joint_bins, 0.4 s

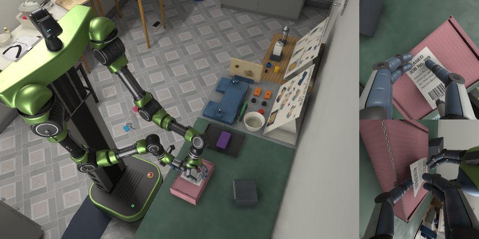R joints -37 0 102 -12 -85 36, 544 8 901, 87 1 -49, 49 0 87, 18, tips 0 -20 147, 12 15 146, -12 15 147. L joints -13 26 71 40 -100 53, 633 3 891, 33 -21 -92, -73 -68 -11, 25, tips 0 21 145, 12 -21 147, -12 -21 147. Torso joints 676. Base. Camera 921 -590 2323, -31 51 -81, 90 43 -7

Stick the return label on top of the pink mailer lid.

126 126 131 128 125 129 29 128 130 127 128 128 128 128 128 128 128 127 129 128 128 128 60 128 129 128 128 128 128 128 128 128 128 128 128 128
